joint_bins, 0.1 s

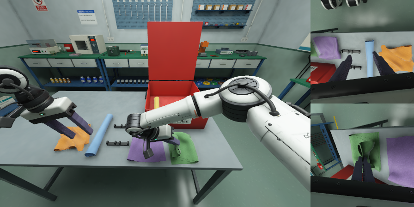R joints 97 -5 -118 84 -95 104 -81, 455 -102 865, 21 -66 -72, 29 75 -60, 4. L joints 113 73 -106 112 -77 80 -136, 432 310 965, 13 -20 -97, -8 97 -22, 70. Torso joints 333. Base. Head 0 36. Camera 157 0 1318, 81 0 -59, 0 -100 0

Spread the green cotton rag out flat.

135 131 125 137 131 122 133 4 128 128 128 128 128 128 128 139 128 128 128 128 128 128
